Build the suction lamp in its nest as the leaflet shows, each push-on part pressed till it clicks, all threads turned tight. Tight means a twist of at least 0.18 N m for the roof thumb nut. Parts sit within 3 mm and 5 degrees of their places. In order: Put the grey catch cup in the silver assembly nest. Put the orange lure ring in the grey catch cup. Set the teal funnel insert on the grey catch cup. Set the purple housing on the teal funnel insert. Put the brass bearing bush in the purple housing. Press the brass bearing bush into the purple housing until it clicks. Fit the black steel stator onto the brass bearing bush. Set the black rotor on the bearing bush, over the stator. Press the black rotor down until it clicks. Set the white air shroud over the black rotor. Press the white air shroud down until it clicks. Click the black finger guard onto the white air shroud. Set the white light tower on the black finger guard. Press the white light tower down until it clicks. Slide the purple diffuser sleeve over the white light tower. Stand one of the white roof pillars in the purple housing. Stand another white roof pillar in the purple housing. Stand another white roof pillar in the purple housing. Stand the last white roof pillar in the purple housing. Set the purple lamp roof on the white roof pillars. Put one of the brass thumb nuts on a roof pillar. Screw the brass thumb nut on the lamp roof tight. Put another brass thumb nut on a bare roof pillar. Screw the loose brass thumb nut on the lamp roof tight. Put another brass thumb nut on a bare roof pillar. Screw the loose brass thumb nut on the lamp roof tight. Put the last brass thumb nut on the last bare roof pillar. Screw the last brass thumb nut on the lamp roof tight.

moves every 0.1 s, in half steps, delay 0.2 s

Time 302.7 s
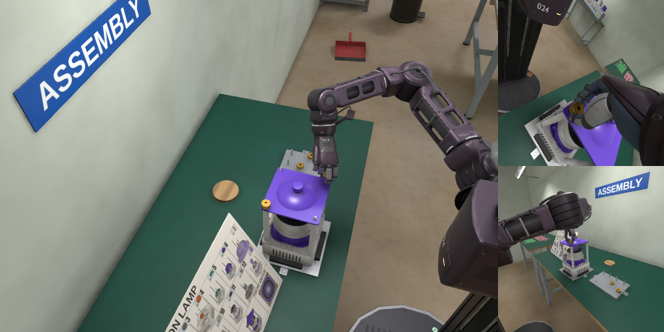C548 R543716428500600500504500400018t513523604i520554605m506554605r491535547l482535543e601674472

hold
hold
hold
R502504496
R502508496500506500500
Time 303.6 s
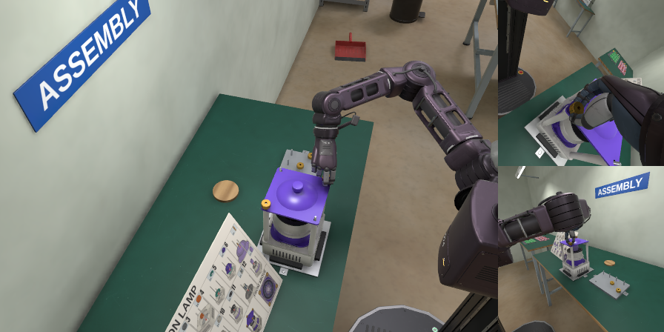C548 R542718428500600500481500402018t513523604i520554605m506554605r491535547l482535543e604675474

R499500497497606501500
R500500496499598502500e532466494
R500500496500594500500e509470491
R499500497500594500500e488490494
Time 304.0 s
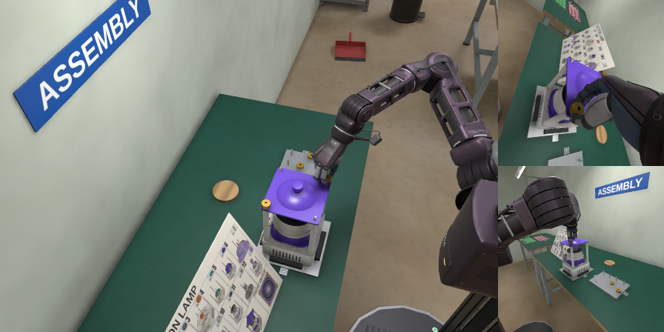C548 R543718428500600500417500444018t513523604i520554605m506554605r491535547l482535543e617671476

R499500497500596500500
R497500496500604500500
R497500496500608500500e430430447
R497500496500610500500e425398413
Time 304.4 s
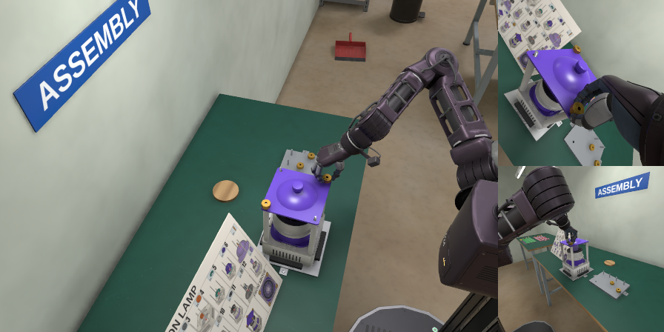C548 R543718428501600500401501512018t513523604i520553605m506554605r491535547l482535543e615666474

R497500496501612498500e427382382
R497500496503614499500e433388358
R498500499503614499500e440418357
R498498499500614500500t504515495i499494498r500501500e444454380
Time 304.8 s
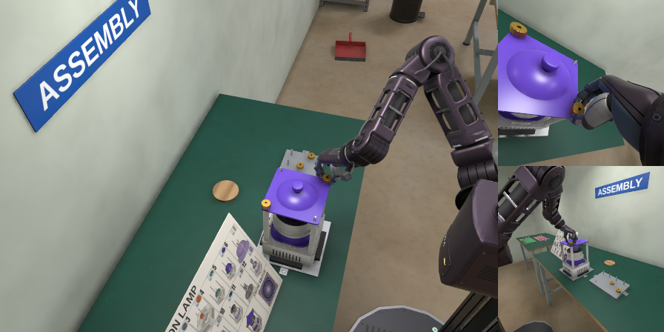C548 R542718428500600499440501580018t512523604i520553605m506554605r491535547l482535543e600646457

R498498499500600500500t503510497i499496499m499495498
R498500499500558500500t500502500i500499500m500499500r500500499
R499500497501506498500t500499500i500502500m500502500r500499500
R499498497501450498500t500497500i500504500m501504500
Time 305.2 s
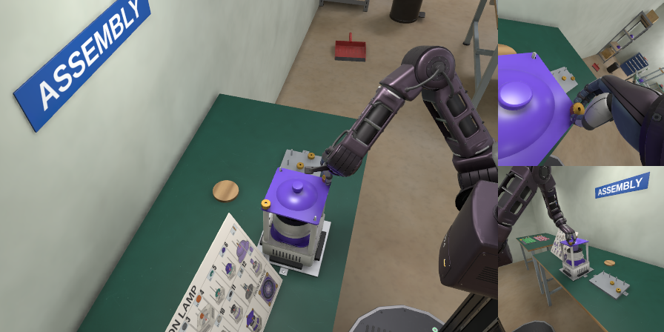C548 R542718428500600500510500599019t512523604i520553605m505555605r492536547l482535543e588635433

R500500496500408500500t500495500i500507500m500506500r500500501l500500501e548492542
R502500496498392499500t501495500i500506500r500498502l500498502e562506572
R504500496498388499500r500499505l500499502e566540609
R502500496500388500500t501500500r500499504l501499504e567582637
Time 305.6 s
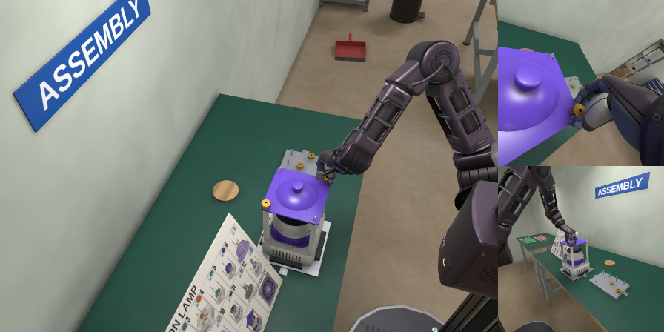C548 R542718428500600500467500594028t511518604i520558605m506560605r492535548l482535544e592634437

R499500497500390500500l501499504e569616638
R498500499500390500500r500500502l500500503e571632621
R500498500499392502500l500500501
R501498498499398502500r500500502l500500502
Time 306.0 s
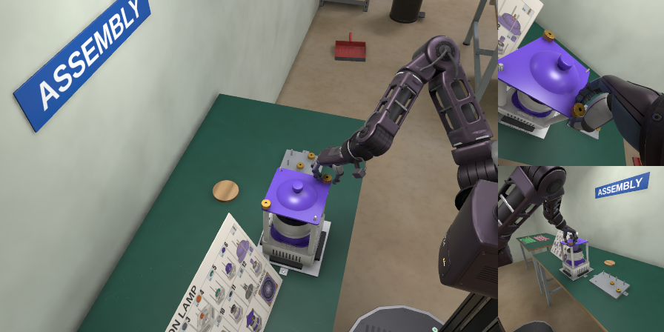C548 R542718428501600500408501539031t512517604i520561605m505561605r492534552l482533548e607650463

R500500496500400500500r500500502l500500501e534558531
R499500497500402500500e511560523
R498500499500404500500r500500501e491564518
R500500500500400500500
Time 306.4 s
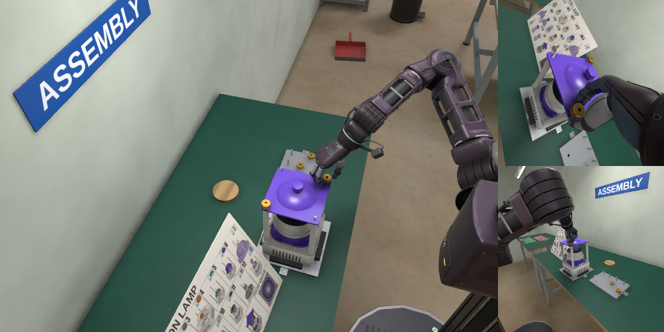C548 R542718428501600500407501464031t512518604i520561605m505561605r492534555l482533550e617667475

R500500500500394500500t500501500i500499500m500498500
R502500496500388500500t500505500i500496500m500495500
R502500496500388500500m500495500
R500500496499414502500t500505500i500496500m500495500e441500479
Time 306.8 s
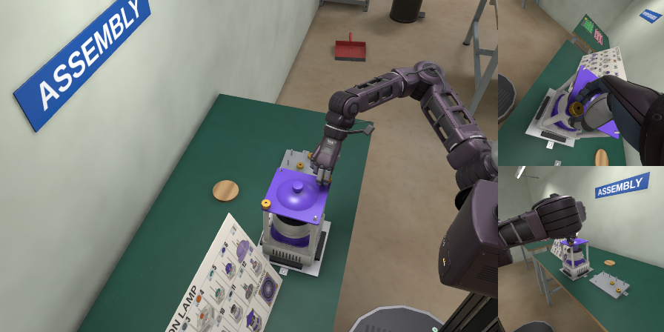C548 R542718428501600500456501410030t512518604i520560605m505560605r492533555l482533550e612677477

R500500496499460502500t500504500i500496500m500495500
R502498496500490500500t500499500i500496500m500495500
Rt499500500i500495500
Rt500503499i500499500m500498499
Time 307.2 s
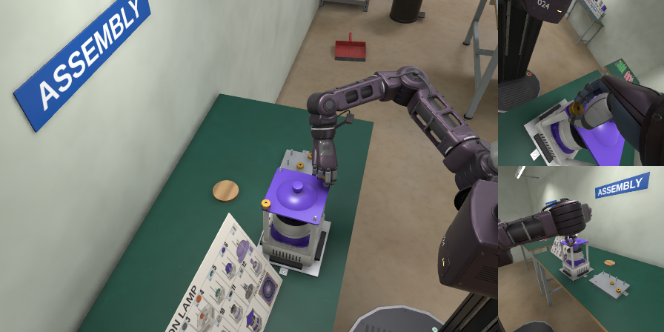C548 R542718428500600499504499400021t513521605i520555605m505554606r492533555l482533550e601679473

R501500498503530499500t500510498i499499499m500497498
R500500500503574499500t501516496i499496498m500495497r500500498l501500498
R501498498502602501500t501518495i499494498m499492497e574488522
R501498498501612503500t501511497i499495499m499494498r500500497
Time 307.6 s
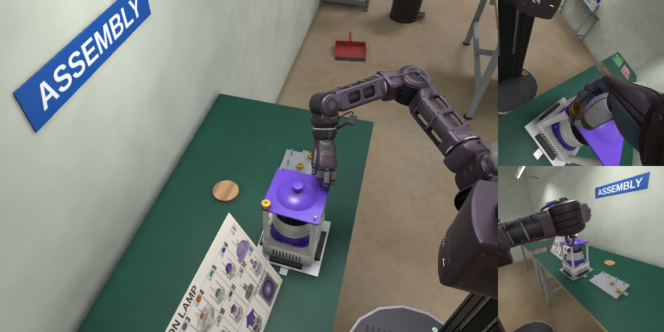C548 R542718428501600500488500401020t513521605i520554605m506554605r492533555l482533549e602678474

R500498496499610502500t501512497i499494499m499492498l500500498
R498498495497604501500t502513496i499494498m500492497r500500498
R497498496498604499500t502515496i499493498m500491497r500500498l500500498e516466495
R499498497500600500500i499494498r500500498
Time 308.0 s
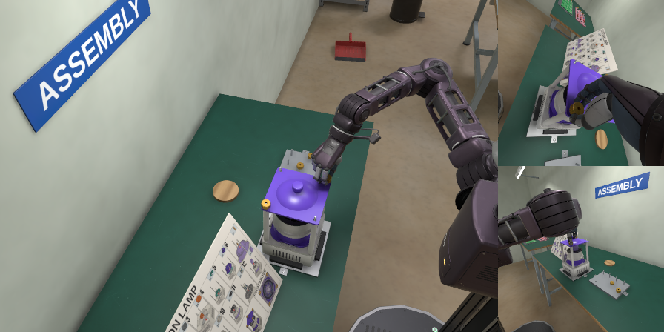C548 R542718428500600501420501440019t512522604i520553605m505554606r492533552l482533547e616675477

R499498497502604501500r500500498l500501498
R497498496500608500500r500500498e446450468
R497498496500610500500e432418443
R497498496501612498500t504516495r500501499l500501498e426388411
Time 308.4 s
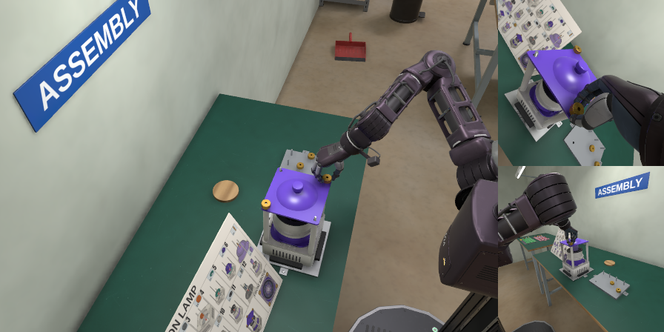C548 R542718428500600500401500511018t512522604i520553605m505553606r492533550l482534545e615668475

R499498497503612499500e428376381
R498498499504614497500e434386359
R500498500503616499500m500491496r500501499e440412353
R498498499503614499500e445446369
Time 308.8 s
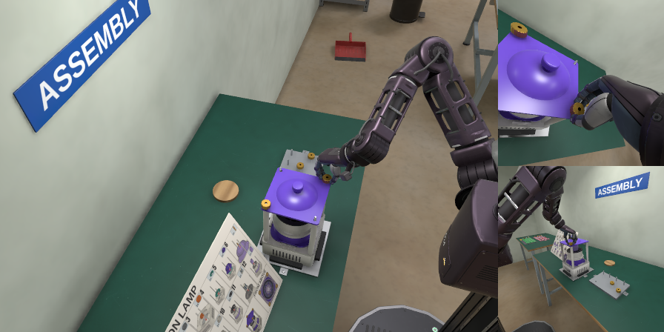C548 R542718428500600499440501580018t512523604i520553605m505554606r492534548l482535543e600647458

R498498499503600499500t502510498i499496499m500494498
R498498499500556500500t500503500i500499500m500499500r500500501
R498498499500506500500t500498500i500501500m500501500r500499501
R499498497501450498500t500497500i500504500m500503500e524490514
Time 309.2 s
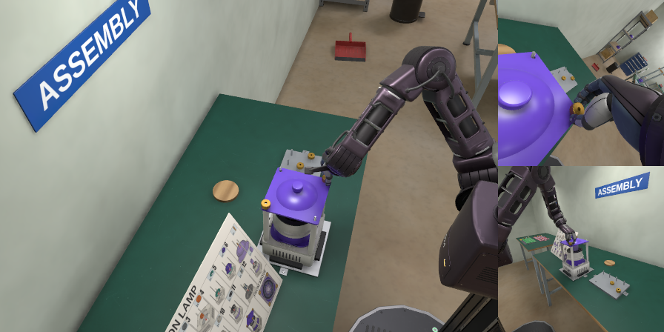C548 R542718429500600500510500599019t512522604i520553605m506554606r492535548l482535543e588635432

R500498496501408498500t501495500i500507500m500508500l500500501
R502498496501390498500m500507499r500500502l500499503e559512579
R502500496500388500500i500504500m500504499r499501504l501497503e563548619
R499500497498388499500t501500500r500500504l500499503e567582637
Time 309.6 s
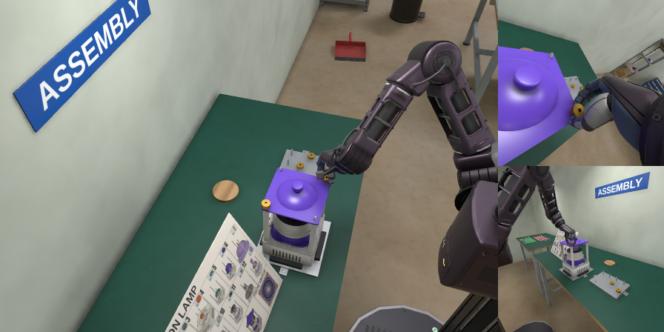C548 R542718428500600500467500594028t512518605i520558605m506559606r492534549l482535543e593634436

R499500497500390500500t500501500e570608632
R499500497499390502500r500500502l500500501e571626617
R501500498499392502500r500500502l500500501
R501500498500396500500l500500501
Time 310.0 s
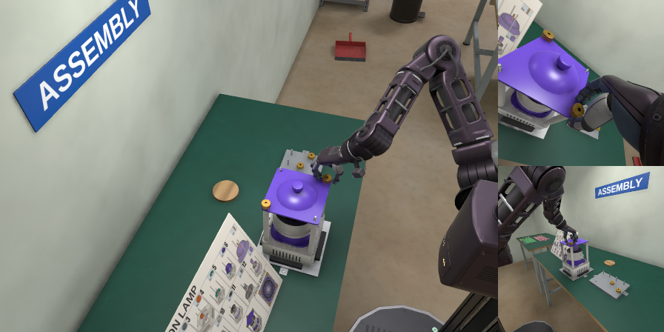C548 R542718428501600500408501539032t513517605i520561605m506561605r492534553l482534547e607649462

R500498496500400500500r500500502l500500501e532558530
R497498496500402500500l501499503e511568528
R500500500500402500500e489574521
R502502501500400500500
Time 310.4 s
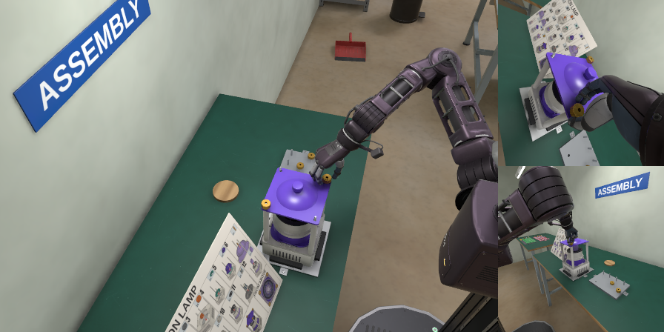C548 R542718428501600500407501464031t512517605i520561605m506561605r492534555l482533548e618666474

R501502498500392500500t500502500m500499500
R500500496500390500500t500506500i500496500m500495500
R500500496500388500500e426508478
R502498496499416502500t500506500i500496500m500495500
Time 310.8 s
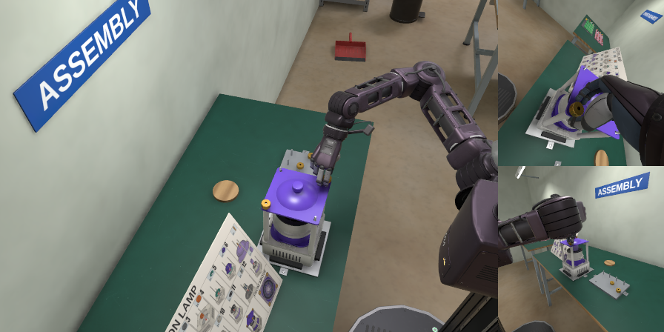C548 R542718428501600500457501410030t512518605i520561605m506561605r492534556l482532550e612678477

R502498496499462502500t500500499i500496500m500495500e474494489
Rt499501499i500496500m500495500
Ri500496500m500498500
Rt499500500i500496500m500501500
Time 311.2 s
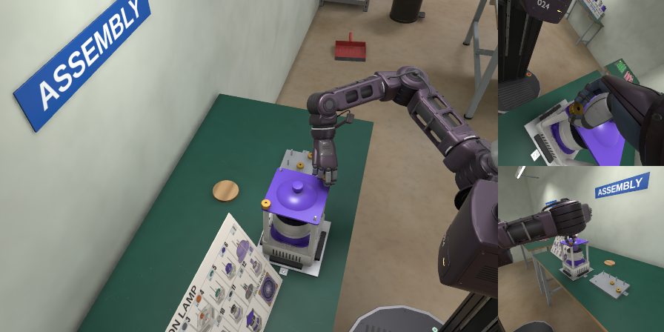C548 R543718428500600499504499400021t513521605i520555605m506555605r492534556l482532550e601679473

Rt500502500i500501500m500499500
Rt500508498i500498499m499495498r500500499l500501499
R500502500t501513497i499495499m499493498r500500497l500500498
Rt500511498i499495499
Rt500510498i499495499l501500498
Rt500512497i499494498m500493497r500500498l501500498
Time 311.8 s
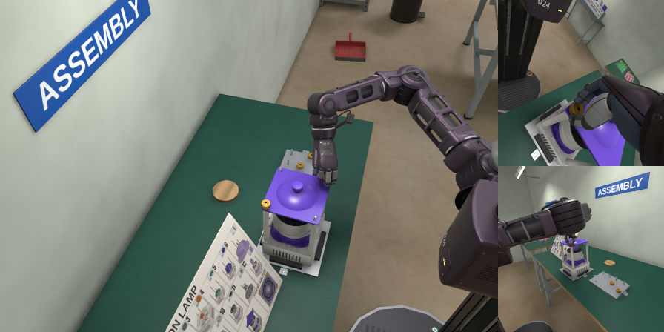C548 R543718428500600500504500400019t513522604i520553605m505554605r492534555l482533549e600678473

Rt500513496i499493498m500492497r500500498
R499500497500510500500t500514496r500500498l500500498
R499500497500550500500r500500498l500500498
R498500499502590501500r500500498e566490520
R498500499502610501500r500500498l500501498
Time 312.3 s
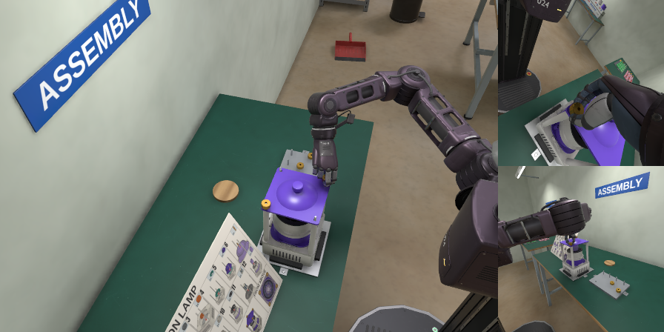C548 R543718428500600500501500400018t513522604i520553605m505553605r492534551l483533546e601678473

R498500499500610500500
R498500499497604501500
R499500497499600502500t501514496r499501499l500501499e529470497
R499500497500598500500
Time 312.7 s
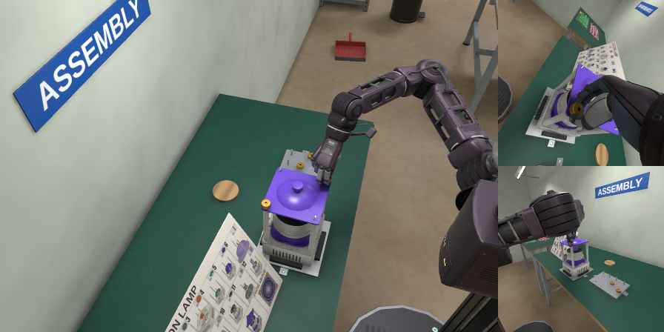C548 R542718428501600501434501425018t513523604i520553605m505554605r492534549l482534544e614676477

R496500498500602500500
R498500499500604500500
R498500499500610500500t502514496r500501499e438446462
R496502498500612500500e427414436
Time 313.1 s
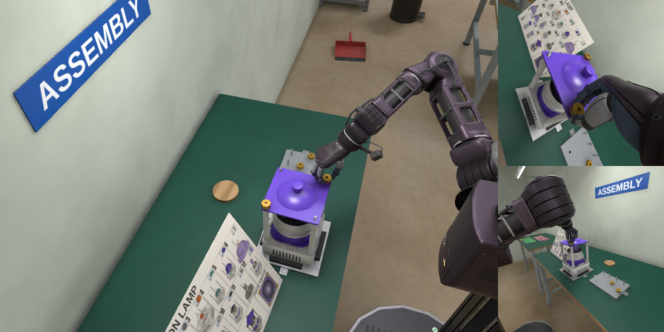C548 R542718428501600500401501489018t512523604i520552605m505554605r491535548l482534543e616669475

R499502497500612500500e427388405
R499500497500612500500e432382378
R500500500500612500500e439394359
R500500500500614500500e444422358
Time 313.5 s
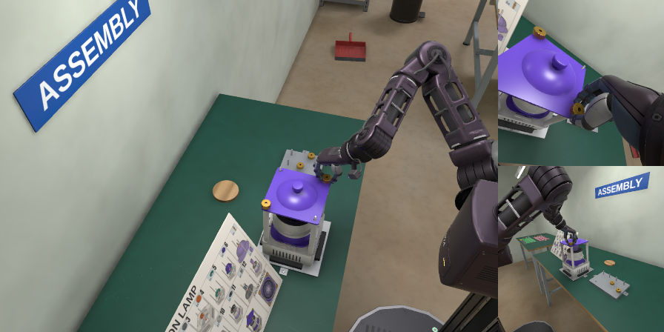C548 R542718428501600500424501565018t512522604i520552605m505553605r491535547l482535543e602651462

R500500500502614501500l500501500e447456375
R501500498502582501500t501507499i499497499m500496499
R499500497500536500500t500499500i500501500m500501500l500499500
R500500500498480499500t500497500i500502500m500502500l500499500e509496505
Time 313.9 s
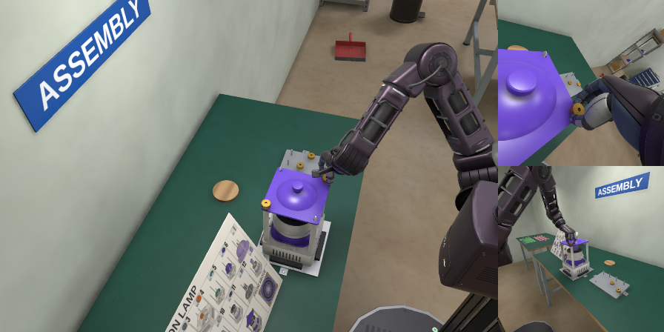C548 R542718429500600500498500600018t512522604i520552605m505553605r491535547l482535543e589635433

R501500498500426500500t500496500i500504500m500504500
R502500496500398500500t501495500i500508500m500507500r500500501l500500501e554500566
R503500495498390499500r500499503l500499503e560530607
R500500496498388499500t500499500r500497504e566562630
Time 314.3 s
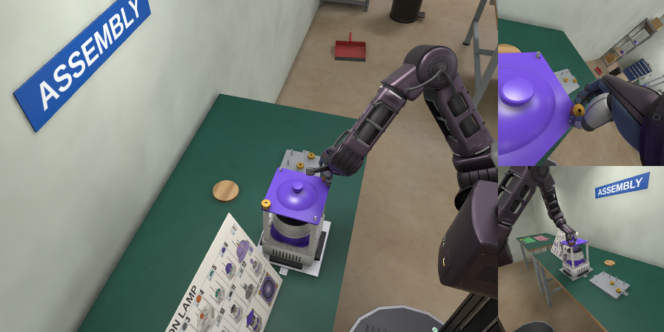C548 R542718429500600500489500599024t512519604i520554605m505556606r491536547l482534543e591633433

R499500497499388502500t500501500r500499505l501499505e569596638
R500500496499388502500e572624633
R500500496499392502500r500501503l501500503e567628606
R501500498500394500500t500501500r500500502
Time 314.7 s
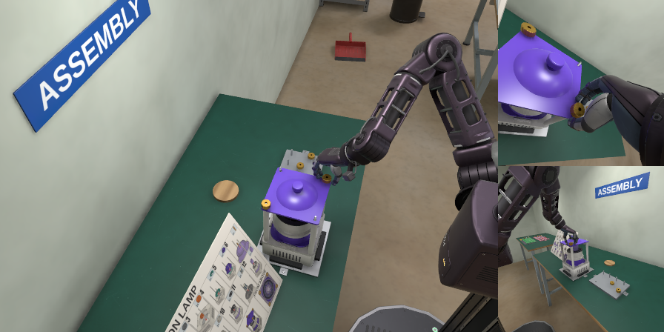C548 R542719428501600500419501558032t512516604i520561605m505562606r492533551l482533546e604646459

R500500500500398500500l500500501
R499498497500402500500r500500501e526554524
R499498497499404502500e503564520
R501500498500404500500e483568516
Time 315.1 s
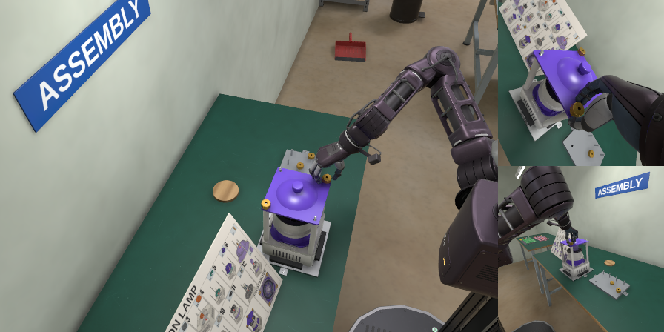C548 R542719428501600500401501483031t513517604i520561605m505562606r492534555l482533549e617666474

R501500498500396500500
R501500498500390500500t500505500i500496500m500494500
R500500496500388500500
R502500496500396500500t500505500i500495500m500494499e429494476
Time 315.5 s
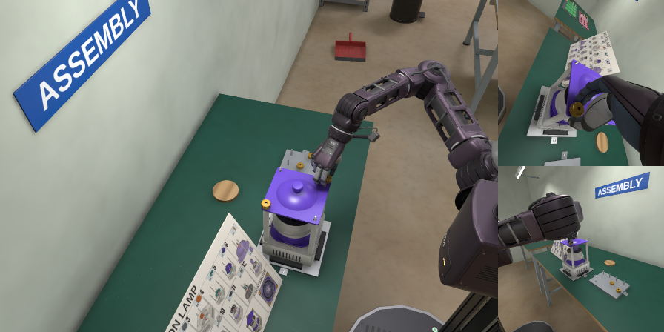C548 R543718428501600501438501422031t513518604i520561605m505562606r492534555l482533550e614678477

R502500496499434502500t500504500i500495500m500494499
R502498496499476502500t500499500i500495500m500494500
Ri500495500m500500501
R501500498t499503500i500499500m500499500
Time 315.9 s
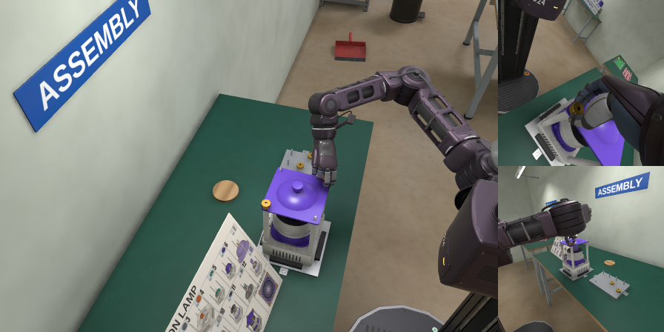C548 R542718428500600500502500400021t513521605i520555605m505555605r492534555l482533550e601679474

R501500498503508499500t500510498i500498499m500497498
R500500500503546499500t500515496i499496498m500493497r500500497l500500498e535490511
R499500497502588501500t500513496m500494497l501500498
R499500497502606501500t501511497
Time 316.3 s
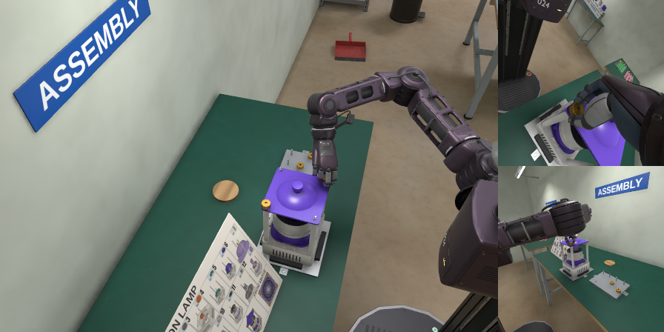C548 R543718428500600500502500400020t513521605i520554605m505554606r492534555l482533550e601679473

R499498497500610500500t501512497i499495499m499493497r500500498l501501498e563482512
R499498497499606502500t502513497i499494499m499491497r500500498
R499498497499602502500t501515496i499493498r500500498l500500498
R499500497497600501500r500500498l500500498e507468490
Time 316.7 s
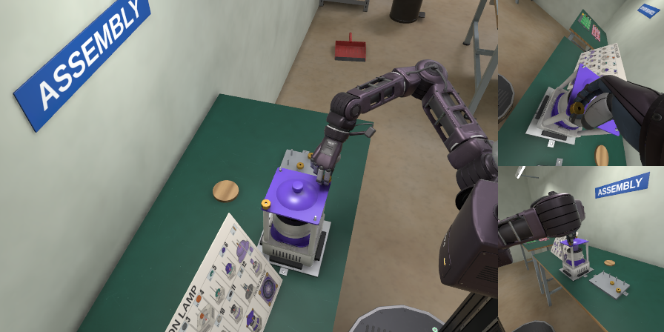C548 R542719428501600501436501423019t513523604i520554605m505554605r492534552l483533547e614676477

R496500498500600500500t502515496m500491496r500500498
R496498498500602500500r500500498l500500498
R498498499500608500500e441450466
R496500498500612500500e428418439
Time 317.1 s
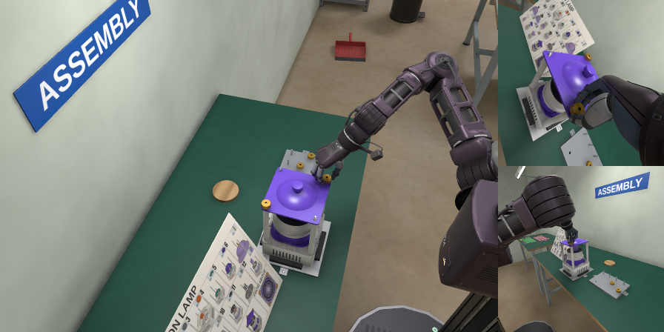C548 R542719428501600500401501487018t512523604i520553605m505554605r492534550l482534545e616669475

R497500496500614500500r500501499l500501499e424390406
R499498497502612501500e432382378
R500500500503614499500e437392358
R500500500500614500500e444418358
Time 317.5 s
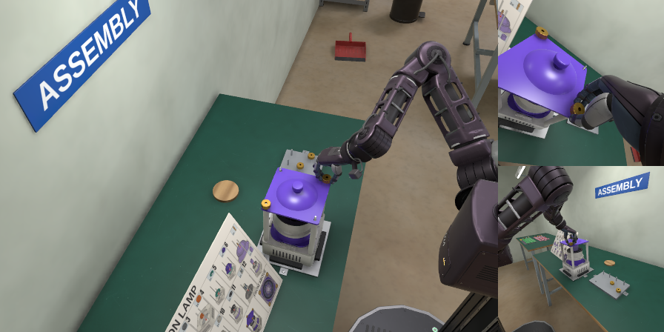C548 R542719428501600499422501563018t512523605i520552605m505553605r492534548l482534544e602652463

R500498500500614500500m500492497r499501499e448450373
R500498500500588500500t501508498i499497499m500496498r500501500
R499498497502542501500t499500500i500499500m499500500r500499500
R498498499500486500500t500498500i500502500m500502500r500499500
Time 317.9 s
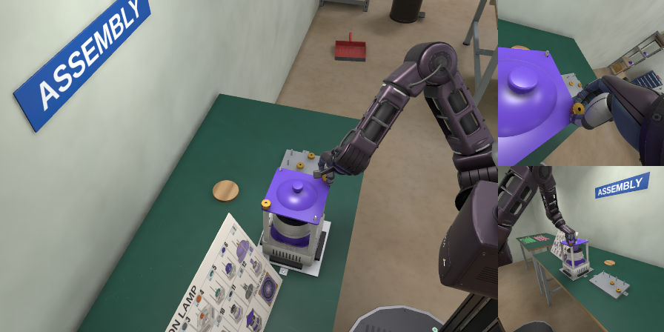C548 R542719429500600500495500600018t513522605i520552605m505553605r492535547l482535543e589635434

R501498498500432500500t501496500i500504500m500504500e535490524
R502500496500400500500t501495500i500507500m500507500r500500502l500500501e553496558
R503500495500390500500m500505500r500500503l501498502e559526600
R500500496498388499500t500499500i500504501r500501504l500499504e566558627
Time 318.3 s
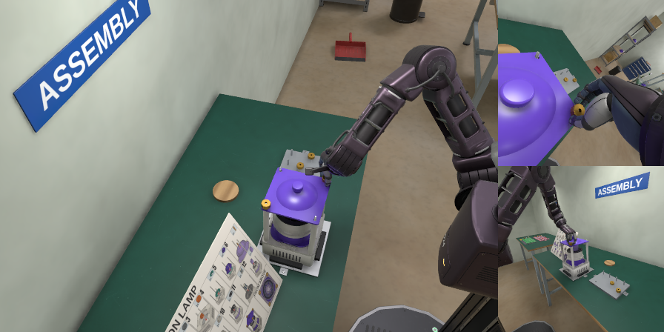C548 R542719429500600500491500600023t513519605i520554605m505556605r492534547l482535543e590634433

R499500497498388499500r500499505l500499503e570594641
R499500497499390502500t500501500i500501500r500499504e571622635
R501500498499390502500l500500501e570630609
R501500498500392500500r500500502l500500501
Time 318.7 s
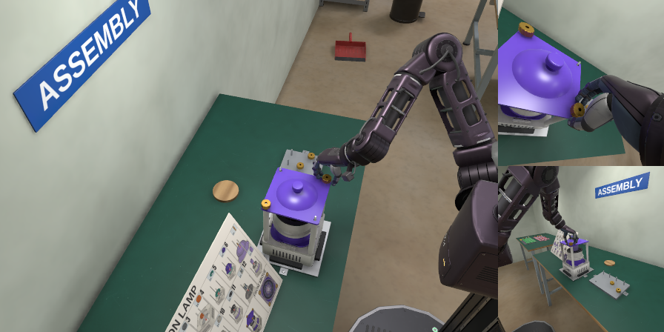C548 R542719428501600500420501560032t513516605i520560606m505561605r492534552l482533547e604645458

R501500498500398500500
R500498496499402502500l501500501e528554525
R499498497499404502500l501500501e506566523
R500500500500402500500l500500501e485568517
